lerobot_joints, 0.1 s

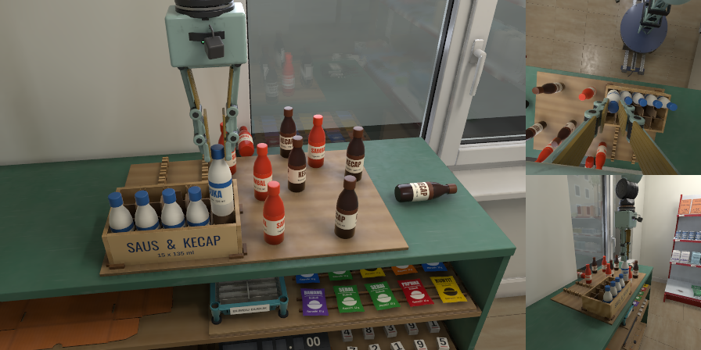R joints 22 33 121 0 27 -22, 623 -236 256, 0 0 -100, 0 100 0, 24. Torso joints 225. Base. Camera -77 -256 647, 83 -7 -55, -10 -99 -2
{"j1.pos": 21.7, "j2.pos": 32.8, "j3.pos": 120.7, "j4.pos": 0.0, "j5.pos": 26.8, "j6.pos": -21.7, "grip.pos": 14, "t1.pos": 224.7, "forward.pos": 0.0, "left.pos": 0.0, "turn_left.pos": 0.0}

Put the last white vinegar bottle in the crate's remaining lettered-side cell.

{"j1.pos": 21.7, "j2.pos": 33.0, "j3.pos": 120.9, "j4.pos": -0.1, "j5.pos": 26.2, "j6.pos": -21.6, "grip.pos": 0, "t1.pos": 224.8, "forward.pos": 0.0, "left.pos": 0.0, "turn_left.pos": 0.0}
